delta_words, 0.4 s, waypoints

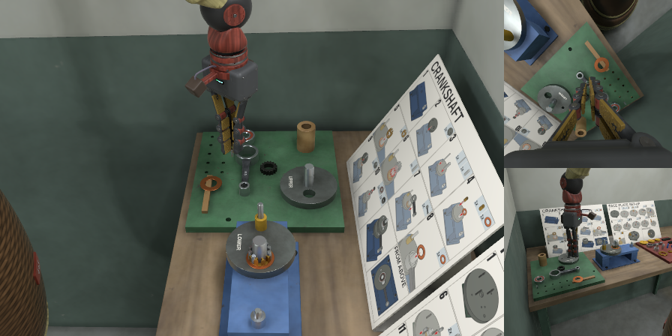R -59 608 805, -2 100 3, -76 -3 65, 5. Camera 743, -3 64 77, 100 4 0

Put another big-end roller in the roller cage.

R right 15 up 27 near 67 cw 33 tipleft 2 close 5
